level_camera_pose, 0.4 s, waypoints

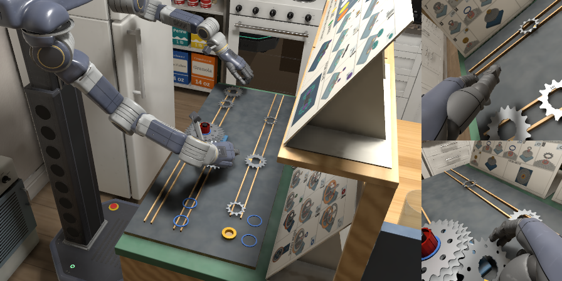R 34 853 1049, -22 75 63, 96 4 29, 85, tips 15 -4 124, 24 96 125, 6 96 125, -10 40 66, -22 39 59. L 113 844 1479, 2 100 -1, -95 2 30, 0, tips 64 -96 79, 23 -80 105, 5 -84 111, -14 -78 106, -32 -68 91. Base. Camera 899, 2 61 80, 100 -3 0
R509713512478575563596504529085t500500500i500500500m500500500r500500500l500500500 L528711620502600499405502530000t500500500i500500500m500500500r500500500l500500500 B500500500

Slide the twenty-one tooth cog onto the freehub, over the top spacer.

R509713512478575562595504530068t500513501i500494501m500495500r500500497l501501497 Lr500501500 B499500500
